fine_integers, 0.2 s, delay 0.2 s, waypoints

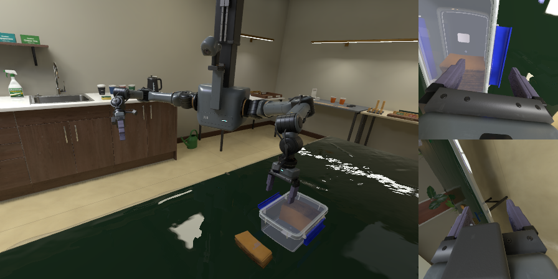R 514 -384 184, 47 56 -68, -48 -49 -73, 76. L 557 490 119, 8 -2 -100, -48 -88 -1, 94. Base. Camera 1369 522 606, -86 -38 -34, -42 91 6
51428,-38423,18440,-21812,8569,-3243,7621,55657,48957,11932,30367,-7743,1240,9358,0,0,0

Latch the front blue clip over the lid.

51344,-38292,18362,-21814,8575,-3233,7621,53603,50044,12048,29420,-10472,4230,9358,63,-30,0
